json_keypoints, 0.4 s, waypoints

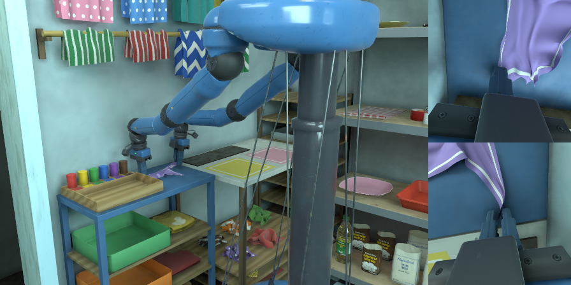R 683 -115 750, 5 10 -99, 100 0 5, 12. L 680 100 744, 0 -9 -100, -100 0 0, 0. Base. Camera -748 1151 1323, 66 -71 -24, -73 -68 -1
{"right": {"points": [676.9, -127.0, 869.5, 667.2, -114.7, 749.5, 698.9, -114.7, 751.1]}, "left": {"points": [680.3, 110.1, 863.7, 670.2, 99.6, 744.2, 690.2, 99.6, 744.2]}, "base": [0.0, 0.0, 0.000]}

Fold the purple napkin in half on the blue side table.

{"right": {"points": [677.7, -126.3, 869.1, 663.8, -114.1, 748.9, 703.5, -114.0, 750.9]}, "left": {"points": [680.4, 111.4, 861.3, 670.2, 101.0, 741.8, 690.2, 101.0, 741.8]}, "base": [0.0, -0.2, 0.000]}
